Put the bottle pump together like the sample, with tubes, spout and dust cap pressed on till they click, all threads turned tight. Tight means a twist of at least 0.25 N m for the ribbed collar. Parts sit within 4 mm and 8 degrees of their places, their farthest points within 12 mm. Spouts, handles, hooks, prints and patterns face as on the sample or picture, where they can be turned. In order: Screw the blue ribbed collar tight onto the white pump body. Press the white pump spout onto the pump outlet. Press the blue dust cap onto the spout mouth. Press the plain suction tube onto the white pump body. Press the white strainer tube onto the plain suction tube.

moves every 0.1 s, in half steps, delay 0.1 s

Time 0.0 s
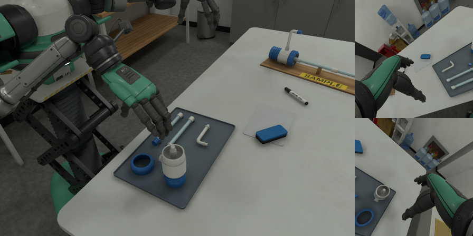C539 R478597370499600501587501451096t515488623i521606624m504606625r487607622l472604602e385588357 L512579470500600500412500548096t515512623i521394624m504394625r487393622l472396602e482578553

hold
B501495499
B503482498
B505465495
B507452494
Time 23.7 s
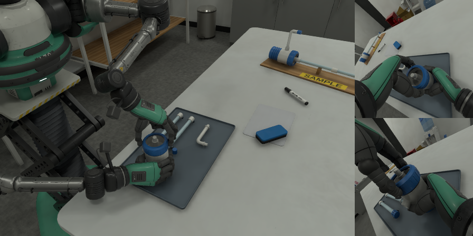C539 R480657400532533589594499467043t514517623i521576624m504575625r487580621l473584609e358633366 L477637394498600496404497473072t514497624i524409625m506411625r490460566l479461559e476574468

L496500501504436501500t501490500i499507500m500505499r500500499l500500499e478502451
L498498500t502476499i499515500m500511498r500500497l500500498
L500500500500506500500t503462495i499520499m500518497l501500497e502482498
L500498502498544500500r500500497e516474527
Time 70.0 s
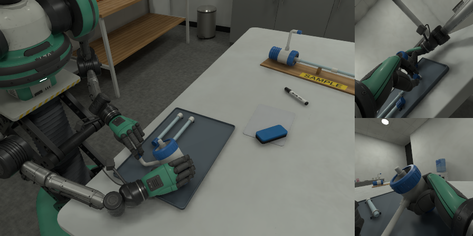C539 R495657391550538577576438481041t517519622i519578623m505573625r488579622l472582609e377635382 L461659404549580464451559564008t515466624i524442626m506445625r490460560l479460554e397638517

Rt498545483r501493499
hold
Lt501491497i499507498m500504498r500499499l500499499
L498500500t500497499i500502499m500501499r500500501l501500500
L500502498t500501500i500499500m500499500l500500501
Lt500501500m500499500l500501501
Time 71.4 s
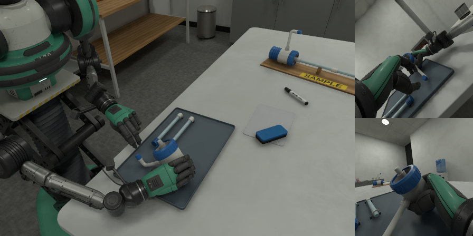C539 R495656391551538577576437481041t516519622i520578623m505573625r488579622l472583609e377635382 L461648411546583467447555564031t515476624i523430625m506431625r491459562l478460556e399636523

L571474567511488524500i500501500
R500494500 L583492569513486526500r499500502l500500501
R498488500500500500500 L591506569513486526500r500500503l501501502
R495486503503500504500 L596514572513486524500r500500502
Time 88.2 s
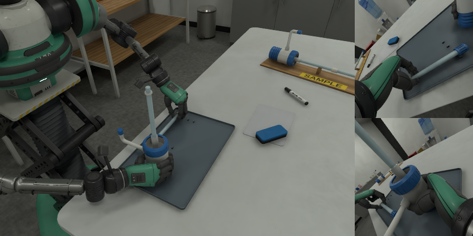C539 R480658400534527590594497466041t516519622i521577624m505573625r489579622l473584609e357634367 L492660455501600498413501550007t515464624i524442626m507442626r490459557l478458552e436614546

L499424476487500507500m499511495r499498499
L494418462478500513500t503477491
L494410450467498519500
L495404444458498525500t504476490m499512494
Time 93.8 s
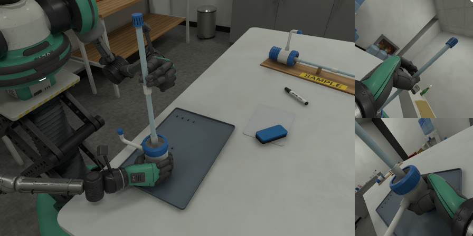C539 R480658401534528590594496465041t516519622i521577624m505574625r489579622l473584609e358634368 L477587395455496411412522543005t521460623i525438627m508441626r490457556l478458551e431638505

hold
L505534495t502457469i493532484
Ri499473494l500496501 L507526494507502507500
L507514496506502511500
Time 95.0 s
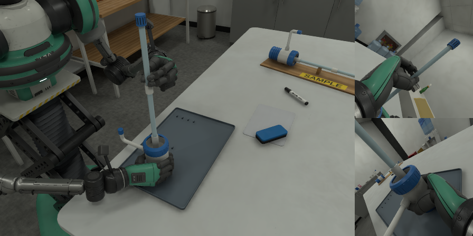C539 R480657400534528590594497466041t516519622i520577623m505573625r489579622l473583609e357634367 L478586395455496411412514544005t517461623i524440626m507442625r490457556l478458551e433638504

Lt505464479i496522490m498520489
L500496500t501486495i499508498m499507497
R498510500t502536489i499480497m500493498r500495499l501498500 L500498500t500501500i500499500m501500500
Rt500513498i500493500m500498500r500498500l500499500 Li500499500m501499500
R498510500t500499500i500501500m500501500r500501500l500501500 L498500500t501500500i500498500m500498500
Rm500501500r500501500l500501500 Lt501501500i500498500m500498500
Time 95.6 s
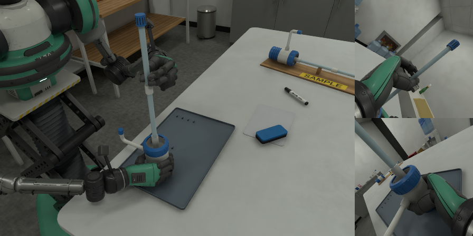C539 R480658400534528590594496466043t516518623i520578624m505574625r489580622l473584609e358634367 L478585395455495411412515544009t516464624i524439626m507441626r490457556l478458551e433637504

Rt499500500i499500500m500502500r500502500 Lt501505499i500495499m500494499r500501501l500501501
Rt499499500i500501500m500502500r500503500l500502500 Lt499513500i500491499m500490499r500503503l500500503
Rt499496501i500505501m500507500r500506500l500506500 Lt498518500i500487499m499486499r500502506l500501504
Rt499488501i501512501m500513500r500510500l500509498 Lt498514501i500490500m499488500l501503504
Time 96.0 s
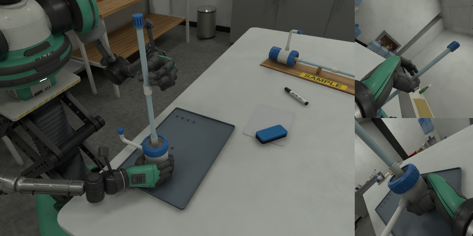C539 R480659400534528590594497466049t516515623i520581624m505577625r489583622l473586609e358634368 L478585395455495411412515544026t516473624i524431625m507432625r490460558l478458553e432638504

Rt499484501i501516501m499517500r499514500l500510496 Lr500500503l501502504
Rt499483501i500517501m499518500r499514500l500509496 Lr500500502l501501503
Ri500509501r499510500l499508497 Lr500500502
Ri500502500r500503500l499506497 L500500500r500500502l500500502
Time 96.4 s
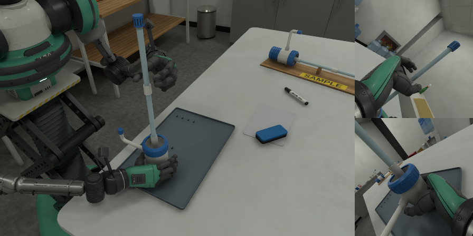C539 R480659400534528590594497466089t515496624i521601625m504598626r488599622l473597606e358634368 L478585395455495411412515544046t515484624i524423625m506423625r490460563l479461558e432638504

Ri500498500l499502499 Lr500500502
Ri500498500 Lr500500502
Rt500503501i500504499r500499500l500501499 L500500502
Rt500512502i500502500m500498500r500497500l500497502 L503502505
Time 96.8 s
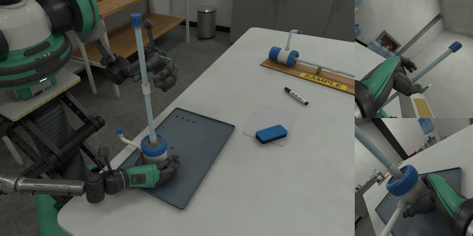C539 R480659400534528590594497466091t515493624i521597627m504601626r488601622l472601604e358634368 L478585395455495411412515544046t515484624i524423625m506423625r490460565l478461559e432638504

Rt501520503i500496501m500495500 L507506513
Rt501524501i500487502m500493500 L513510526
Rt500512501i500492502m500496500 L518514537
Rt499503500i500496501r500497500l500498501 L521518543
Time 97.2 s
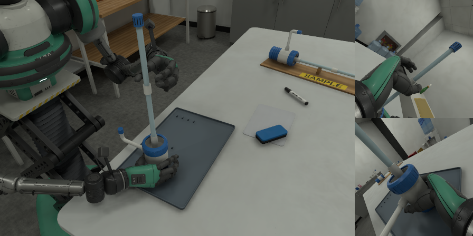C539 R480659400534527590594497466072t515508627i521595627m504595626r488598622l472598606e358634368 L480587398455495411412515544046t515484624i524423625m506423625r490460566l478461559e432637508

Rt499497499i500499500m500501500 L523518544
Rt500497499i500498500m500502500 L524520546
Rt500497500i500501500m500503500 L524520546
R500500498t500498500 L521518545
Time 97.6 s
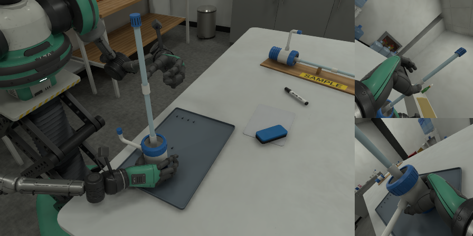C539 R480659400534528590594497466079t515502625i521596627m504595626r488595622l472596606e358634368 L484590406455495411412515544046t515484624i524423625m506423625r490460566l478461559e431637512

R497498496t500498500i500503499m500502500 L520514537
R495494485 L513510526
R490490471t500498500i500502500 L509506515
R483484455i500503499m500501500 L503504505
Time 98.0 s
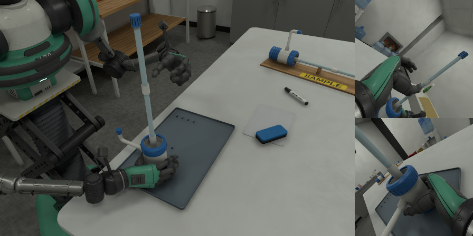C539 R479658399534528590594497466085t515497625i521597627m504598626r488595622l472596607e357634367 L488594414455495411412515544046t515484624i524423625m506423625r490460566l478461559e429636516

R476482444t500499500i500504499m500502500r500504500l500503499 L500502502
R475480436t500497499i500501499r500506500l500504498 L498500500500500502500
R475480436
R478480441
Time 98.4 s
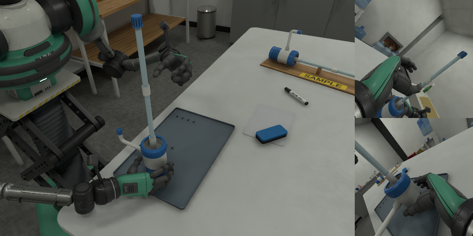C539 R475655389534528590594497465089t515496625i521601626m504599626r488599622l472598606e354632364 L489594415455495411412514544046t515484624i524423625m506423625r490460566l478461559e428636516

R480484453
R487488468
R493494483
R498498492
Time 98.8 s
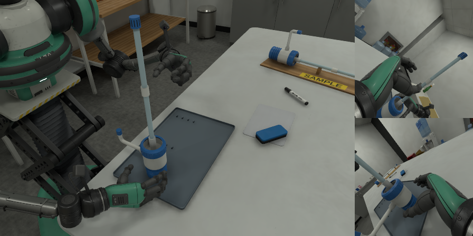C539 R471652379534528590594497465091t514494624i521600625m504600626r488601622l473599605e351630360 L488594415455495411412514544046t515484624i524423625m506423625r490460566l478461559e428636516

hold
hold
hold
hold
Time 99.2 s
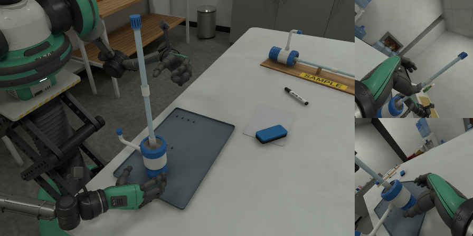C539 R471652378534528590594497466091t514494624i521600625m504600626r488601622l473599605e351630360 L488594415455495411412514544046t515484624i524423625m506423625r490460566l478461559e428636516

hold
hold
hold
hold
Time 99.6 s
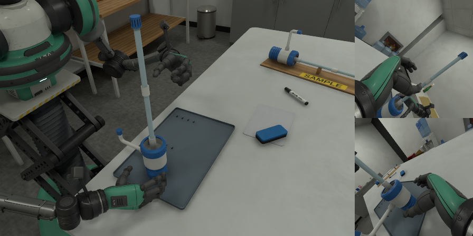C539 R471652378534528590594497466091t514494624i521600625m504600626r488601622l473599605e351630360 L488594415455495411412514544046t515484624i524423625m506423625r490460566l478461559e428636516

hold
hold
hold
hold
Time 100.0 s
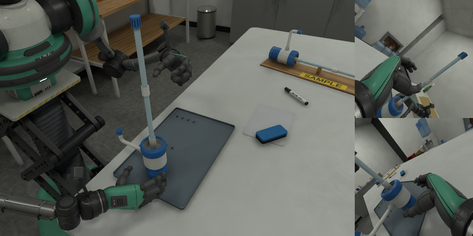C539 R471652378534528590594497466091t514494624i521600625m504600626r488601622l473599605e351630360 L488594415455495411412514544046t515484624i524423625m506423625r490460566l478461559e428636516

done
